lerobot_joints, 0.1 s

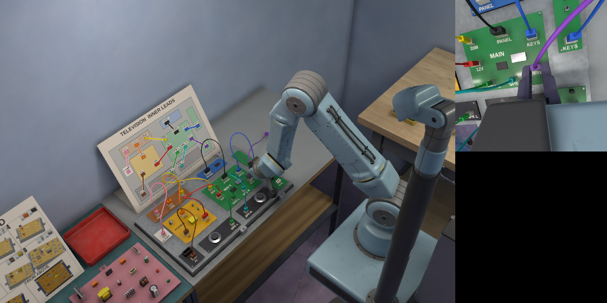R joints -15 37 -4 134 21 -34 10, 536 80 70, 62 1 -78, 0 -100 -1, 15. Torso joints 573. Base. Camera -267 877 1343, 53 -46 -71, -71 -70 -7
{"j1.pos": -15.4, "j2.pos": 37.3, "j3.pos": -3.5, "j4.pos": 133.8, "j5.pos": 20.7, "j6.pos": -34.0, "j7.pos": 9.7, "grip.pos": 21, "t1.pos": 573.1, "forward.pos": 0.0, "left.pos": 0.0, "turn_left.pos": 0.0}

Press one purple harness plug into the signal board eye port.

{"j1.pos": -15.4, "j2.pos": 37.4, "j3.pos": -3.5, "j4.pos": 133.8, "j5.pos": 20.6, "j6.pos": -34.1, "j7.pos": 9.7, "grip.pos": 0, "t1.pos": 573.0, "forward.pos": 0.0, "left.pos": 0.0, "turn_left.pos": 0.0}
